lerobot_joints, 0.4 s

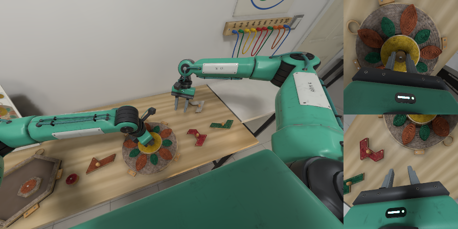R joints 98 49 -103 104 -67 82 -92, 520 -213 898, -28 21 -94, 59 81 0, 40. L joints 82 25 -94 124 73 -76 -149, 420 -14 844, 8 -23 -97, -93 -36 1, 29. Torso joints 555. Base. Camera 129 -27 1343, 62 -22 -75, -33 -94 0
{"right_j1.pos": 97.6, "right_j2.pos": 49.4, "right_j3.pos": -102.8, "right_j4.pos": 104.4, "right_j5.pos": -66.7, "right_j6.pos": 81.9, "right_j7.pos": -92.4, "right_grip.pos": 36, "left_j1.pos": 82.5, "left_j2.pos": 25.3, "left_j3.pos": -94.0, "left_j4.pos": 123.7, "left_j5.pos": 73.3, "left_j6.pos": -75.6, "left_j7.pos": -148.7, "left_grip.pos": 26, "t1.pos": 554.9, "forward.pos": 0.0, "left.pos": 0.0, "turn_left.pos": 0.0}

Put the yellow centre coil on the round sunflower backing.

{"right_j1.pos": 97.6, "right_j2.pos": 49.4, "right_j3.pos": -102.8, "right_j4.pos": 104.4, "right_j5.pos": -66.7, "right_j6.pos": 81.9, "right_j7.pos": -92.5, "right_grip.pos": 36, "left_j1.pos": 82.4, "left_j2.pos": 25.1, "left_j3.pos": -94.2, "left_j4.pos": 123.7, "left_j5.pos": 72.9, "left_j6.pos": -75.6, "left_j7.pos": -148.6, "left_grip.pos": 43, "t1.pos": 554.9, "forward.pos": 0.0, "left.pos": 0.0, "turn_left.pos": 0.0}
